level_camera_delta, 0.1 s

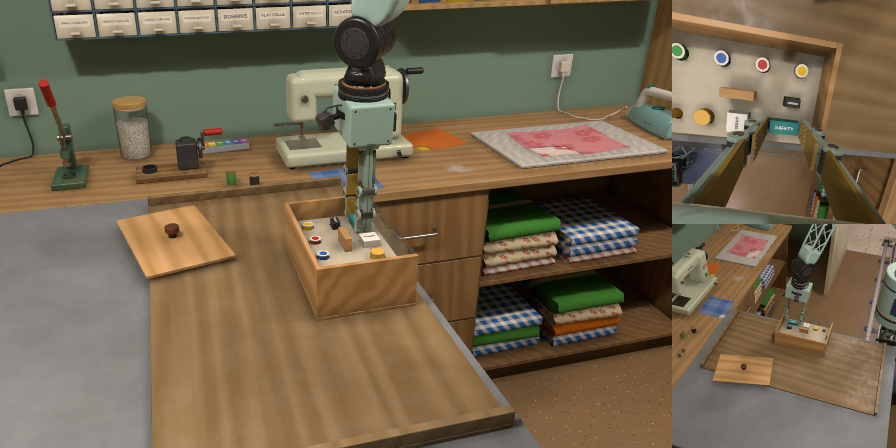R 42 523 1134, -2 100 8, -26 -9 96, 56. Camera 622, 0 44 90, 100 0 0

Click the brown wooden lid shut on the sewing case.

R500491500500500500508
